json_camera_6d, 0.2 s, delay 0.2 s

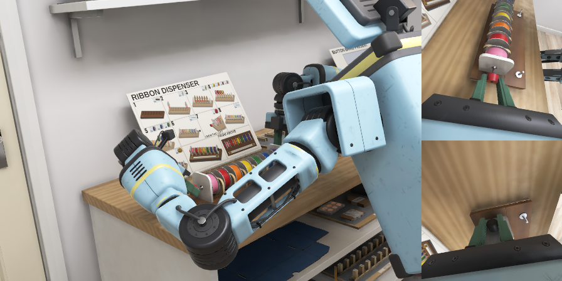R 212 41 1474, -6 99 14, 67 14 -73, 25. L -51 126 1253, 59 51 63, 66 15 -73, 23. Base. Camera 523, -8 -96 -28
{"right": {"position": [0.212, 0.041, 1.474], "rotation": [0.744, -0.049, 0.666, 0.665, 0.145, -0.732], "gripper": 0.025}, "left": {"position": [-0.051, 0.126, 1.253], "rotation": [0.467, -0.848, 0.250, 0.662, 0.148, -0.735], "gripper": 0.023}, "base": [0.000, 0.000, 0.000]}

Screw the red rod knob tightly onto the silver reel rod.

{"right": {"position": [0.212, 0.041, 1.473], "rotation": [0.744, -0.045, 0.667, 0.665, 0.145, -0.732], "gripper": 0.014}, "left": {"position": [-0.045, 0.127, 1.259], "rotation": [0.466, -0.849, 0.250, 0.663, 0.148, -0.734], "gripper": 0.012}, "base": [0.000, 0.000, 0.000]}
